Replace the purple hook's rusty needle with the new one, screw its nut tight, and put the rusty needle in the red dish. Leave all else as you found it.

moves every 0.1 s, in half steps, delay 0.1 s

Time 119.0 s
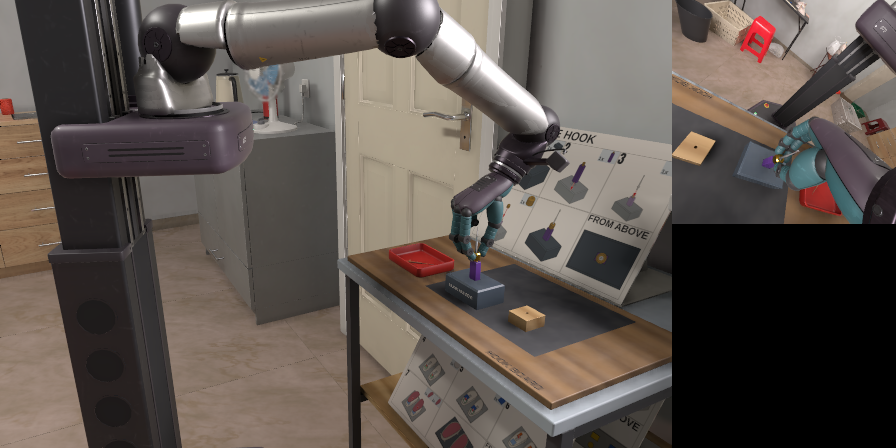C519 R560593477501600500402501482007t514536624i523560625m506556625r489543556l478542551e522497445

R499498493502652501500e448510387
R499498493502652501500e430510372
R497498492502652501500e413520362
R496496494502652501500t505511497i499494498m500497499
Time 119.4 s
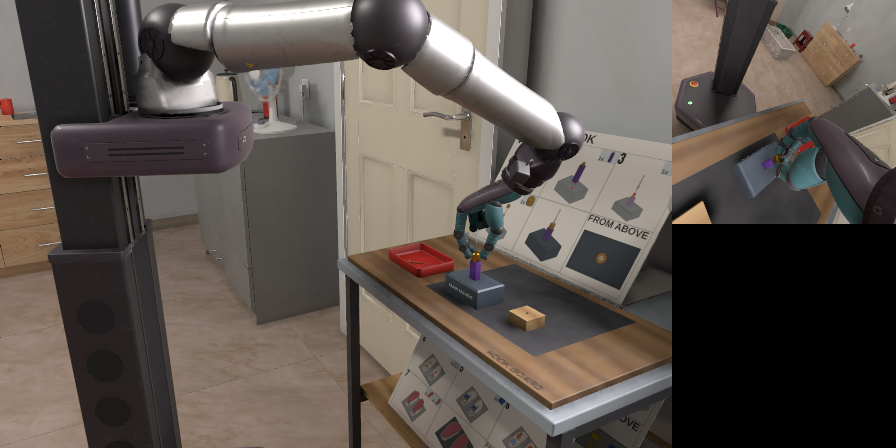C519 R560593476501600499422501563007t514536624i523560625m506556625r489543556l478542551e514499428

R496496494503652499500
R495496496503652499500
R496498498502652496500t505510497m499494498
R495498502501650498500
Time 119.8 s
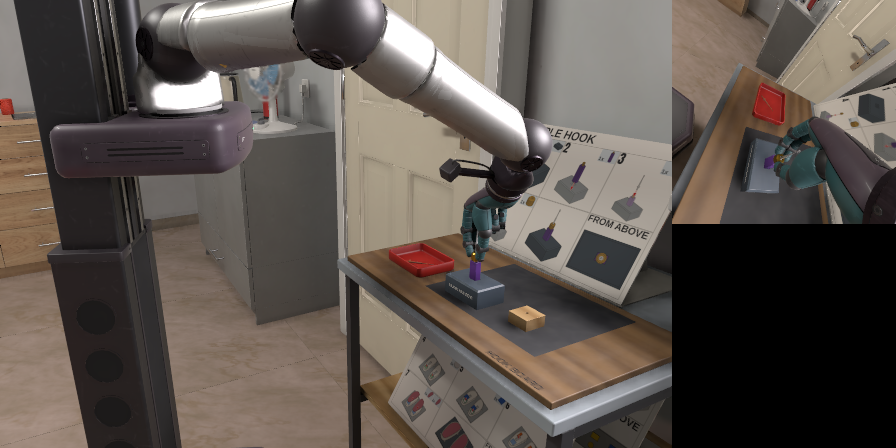C519 R560593475499600499498501600007t515537624i524560625m506558626r489543556l478542551e500496409

R494498504503644499500
R493498501503624497500i499493498m500499500
R494496499502598496500
R496494498500562496500
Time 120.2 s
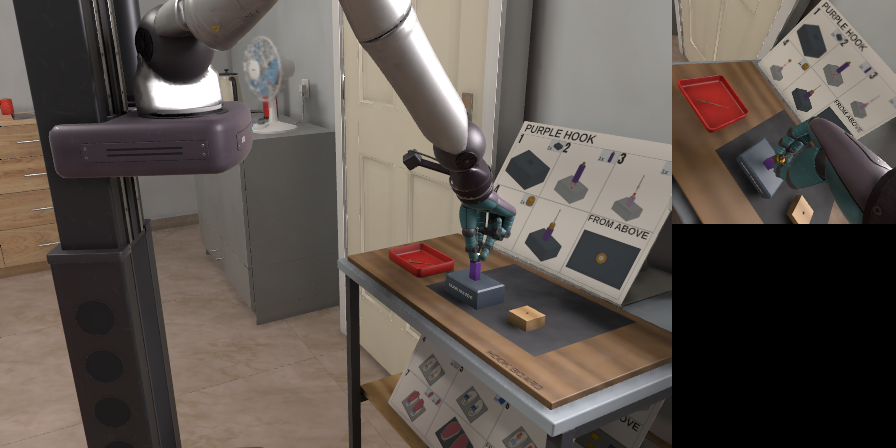C519 R560593476498600500572501570006t514536624i524560625m505555625r489543556l478542551e501473417

hold
R498496499499512497500m500496498
hold
R498496499498502499500t505508498i498496499m500498499
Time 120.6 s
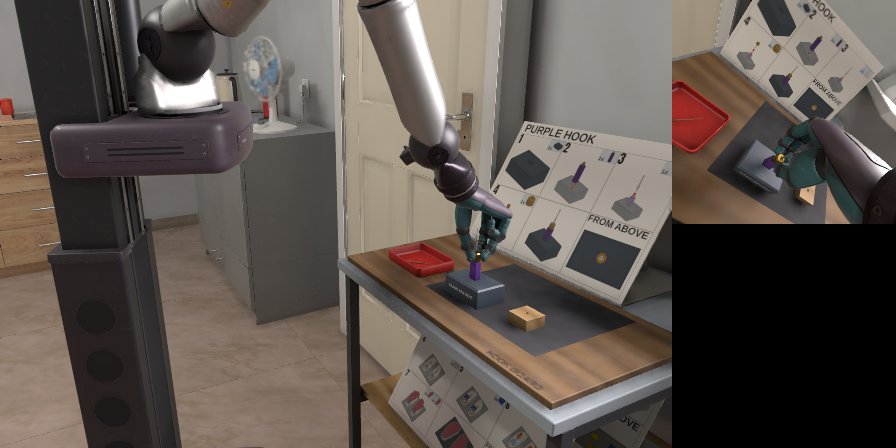C519 R559593475500600501588500548007t515536624i524560625m506556626r489543556l478542551e506463430

hold
Rt503507498
Rt502507498
Rt501504499i500497499m500499499
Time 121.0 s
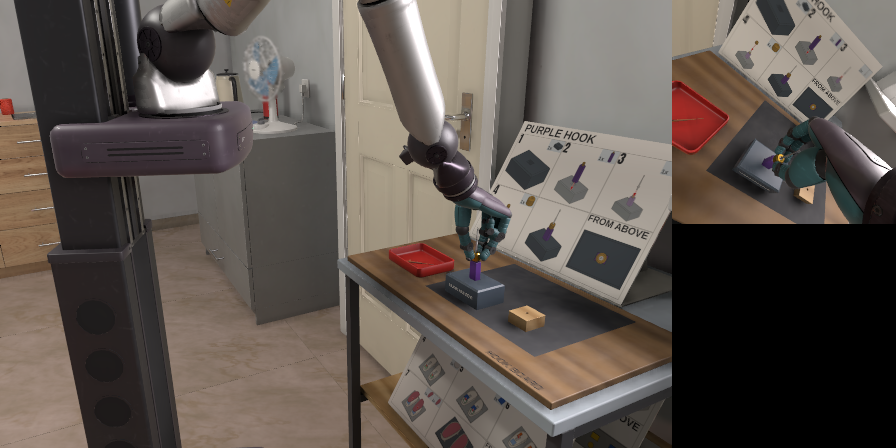C519 R559592475500600500588500547007t517536624i523561625m506557626r489543556l478542551e506463431

Rt500501500i500499500m500499500
R500498500500502500500t500498500i500502500m500502500
Rt500496500i500504500m500504500
R497494501t500491500i500510500m500512500r500499502l500499501
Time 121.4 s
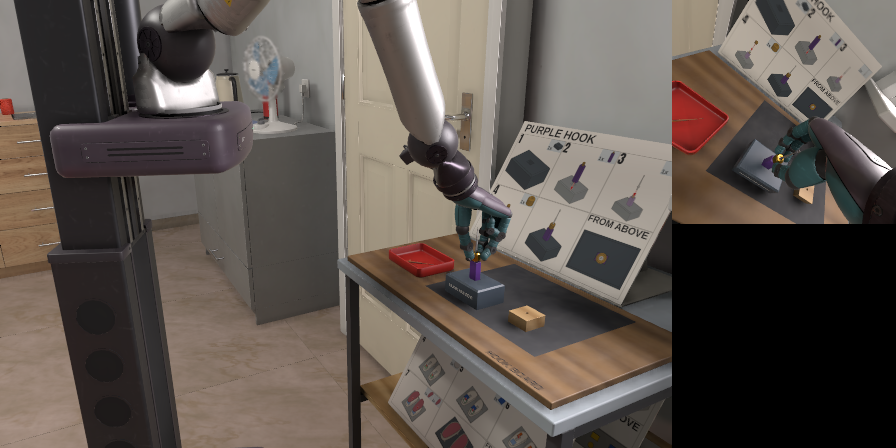C519 R560592475500600500588500547012t517534625i524563625m506559626r489543556l478542551e506463432

R497484501500500500500t499479500i500521500m500522500r501497503l500499504
R497466501500498500500t499478500i500520500m500522500r500498506l501497504
R498442499i500512499m500515499r500500504l501499505
R496422498r500500503
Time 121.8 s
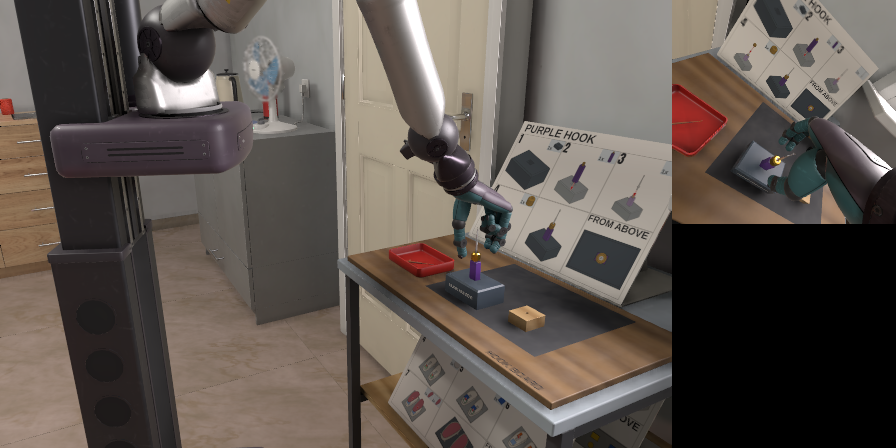C519 R560589475500600500588500547054t516513625i524583626m506581626r490540561l478539555e505461432

R495406498501500498500r500500502l501500503
R483398499505500494500i500500501r500500502l500500502
R466390498510500483500r500500502l500500502
R450394495513500475500r500500502
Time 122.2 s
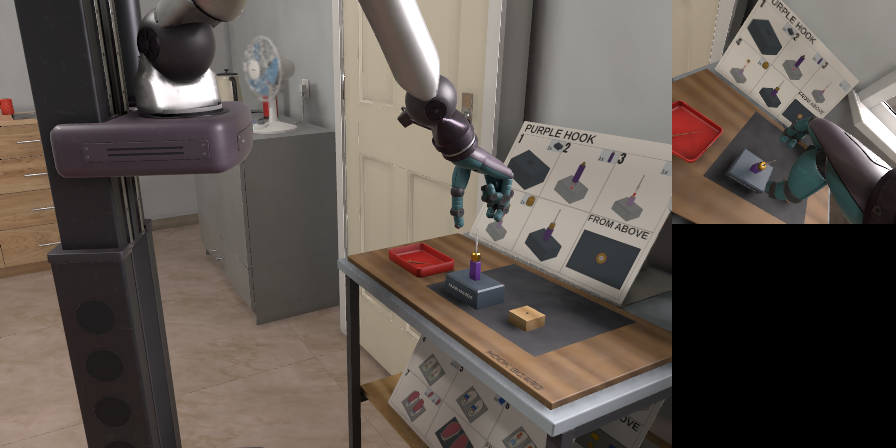C519 R558571475504600502588496547061t516509625i524585626m506585625r490541564l478539559e493447430

R442404493514500473500t499500500r500500502
R446422493512500479500
R458442496508498486500
R472464498506498492500
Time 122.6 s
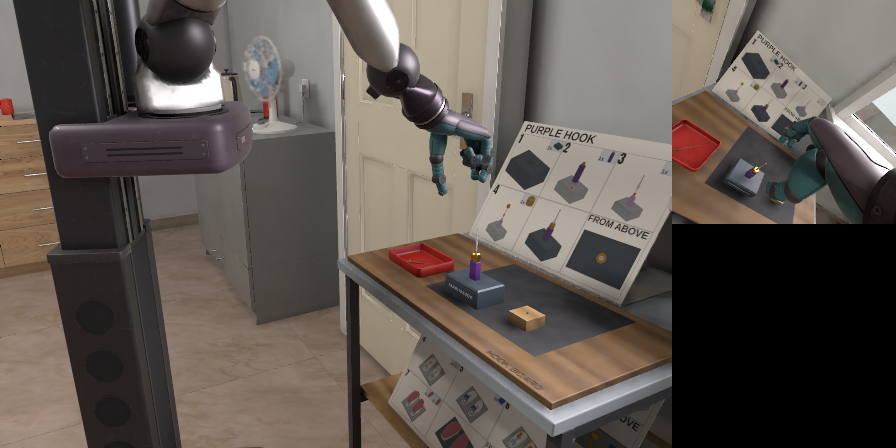C519 R550558474516598508587482546061t515509625i524584626m506585625r490541566l478539559e480442422

R485482500
R491492500501500498500
hold
R497498501
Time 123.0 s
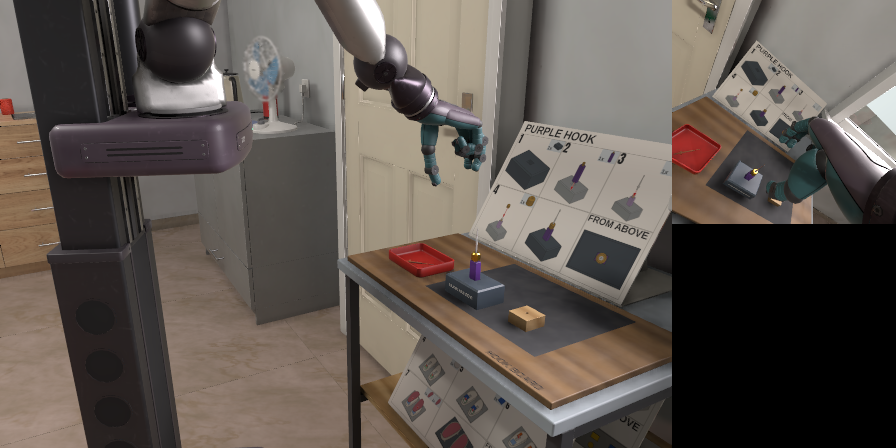C519 R548555474518598510586479547061t515509625i524584626m506585625r490541566l478539559e474441419

hold
hold
hold
hold
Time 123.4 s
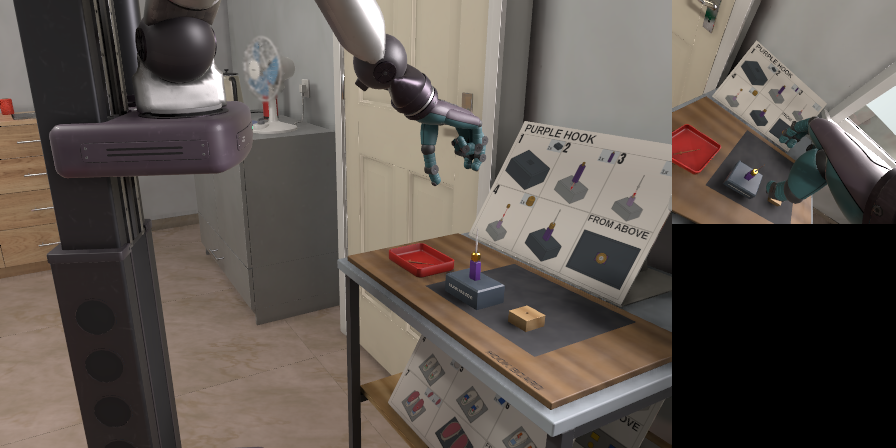C519 R548555474518598510586479546061t515509625i524584626m506585625r490541566l478539559e474441420

hold
hold
hold
hold
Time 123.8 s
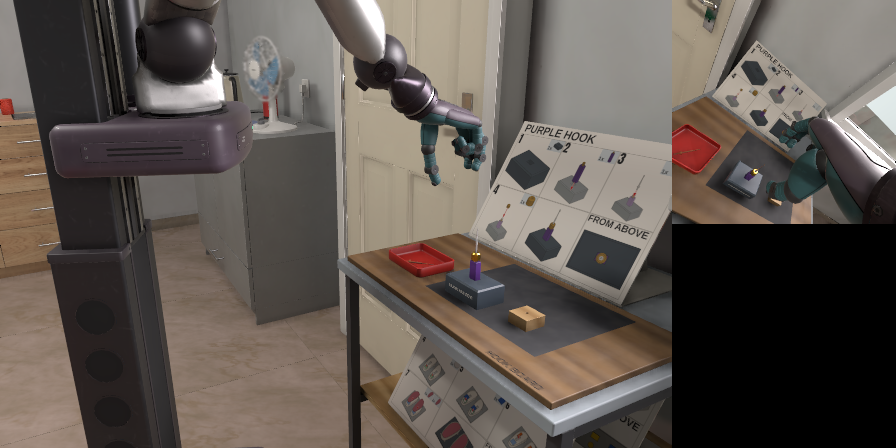C519 R548555475518598510586480547061t515509625i524584626m506585625r490541566l478539559e474441420

done
